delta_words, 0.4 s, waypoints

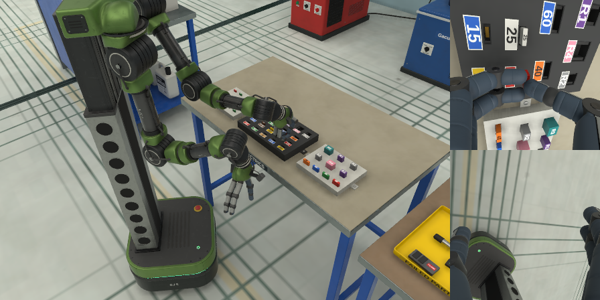R -15 1003 853, -12 89 -44, -52 -43 -73, 126, tips 0 -75 146, 12 74 147, -12 74 147. L 192 1010 1214, 23 96 18, 76 -29 57, 0, tips 0 7 129, 12 -7 130, -12 -7 130. Base. Camera 1080, -5 66 75, 100 7 0

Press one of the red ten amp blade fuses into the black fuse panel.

R right 0i500500500m500500500 L right 9 down 12 near 10 tipaway 0t500498499i500501499m500502499 B500500500
